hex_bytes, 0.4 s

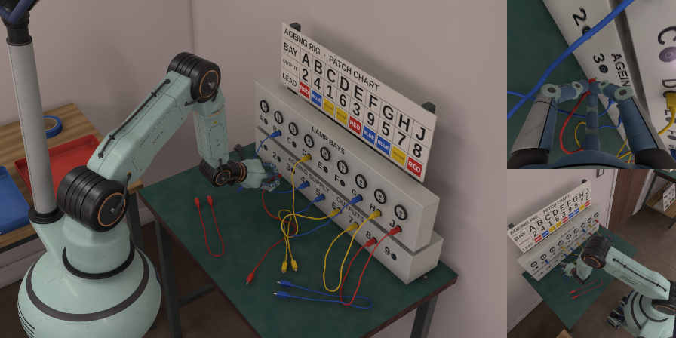R 59 1257 1533, 68 52 53, 74 -45 -51, 5, tips 0 -12 145, 5 2 144, -11 8 146. Base. Camera 2090, 0 63 78, 100 0 0

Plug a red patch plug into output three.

87B85F9217E880984AFFF80D7C98298248238117D682E841800800800
